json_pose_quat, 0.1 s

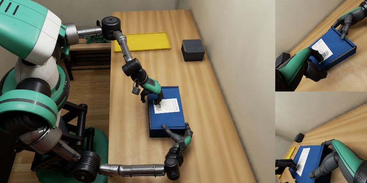R 596 -153 923, -24 94 -24, 95 17 -28, 96, tips 22 -12 122, 24 106 124, 6 106 126, -10 40 66, -21 39 59. L 495 -26 954, -12 0 -99, -99 5 12, 39, tips 15 -19 124, 23 -73 125, 6 -74 125, -10 -40 66, -22 -39 60. Base. Camera 398 -630 1775, 4 63 -78, 100 -6 0
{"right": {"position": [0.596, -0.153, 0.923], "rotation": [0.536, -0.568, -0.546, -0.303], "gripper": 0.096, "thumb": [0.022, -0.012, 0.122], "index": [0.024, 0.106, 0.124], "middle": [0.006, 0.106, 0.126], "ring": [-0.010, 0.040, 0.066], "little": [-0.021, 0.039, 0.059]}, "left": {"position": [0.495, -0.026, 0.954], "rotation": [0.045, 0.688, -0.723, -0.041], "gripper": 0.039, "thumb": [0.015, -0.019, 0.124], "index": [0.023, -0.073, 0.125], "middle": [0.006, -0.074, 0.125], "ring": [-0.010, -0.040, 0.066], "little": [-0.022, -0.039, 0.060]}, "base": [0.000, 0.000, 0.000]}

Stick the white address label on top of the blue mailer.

{"right": {"position": [0.597, -0.153, 0.917], "rotation": [0.532, -0.566, -0.550, -0.306], "gripper": 0.087, "thumb": [0.010, -0.007, 0.123], "index": [0.024, 0.107, 0.124], "little": [-0.022, 0.040, 0.059]}, "left": {"position": [0.495, -0.026, 0.952], "rotation": [0.047, 0.688, -0.723, -0.046], "index": [0.023, -0.072, 0.125]}}
